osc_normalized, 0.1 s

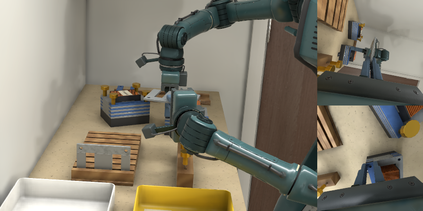R 404 -249 70, 0 1 -100, -18 -98 -1, 19. L 435 -40 167, 9 -100 0, 1 0 100, 5. Base. Camera 646 1118 553, -15 -94 -32, -99 14 5

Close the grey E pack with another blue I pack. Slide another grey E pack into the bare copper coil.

[0.000, 0.000, 0.000, 0.000, 0.000, 0.000, 0.82, 0.000, 0.000, 0.000, 0.000, 0.000, 0.000, 1.00, 0.000, 0.000, 0.000]
